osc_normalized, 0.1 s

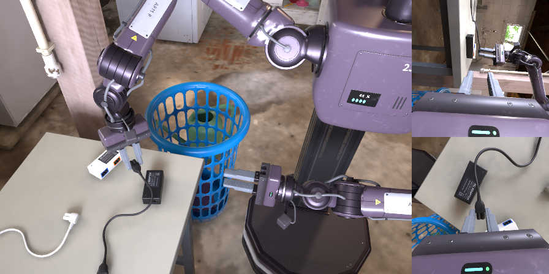R 303 -564 862, 10 11 -99, 71 -70 -1, 21. L 301 -315 861, -2 -100 -1, -1 -1 100, 30. Camera 806 -259 1532, -68 -15 -72, -22 98 0

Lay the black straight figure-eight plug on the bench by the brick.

[0.000, -0.082, -0.095, 0.000, 0.000, 0.000, 1.00, 0.005, -0.002, -0.002, 0.000, 0.000, 0.000, 0.45]
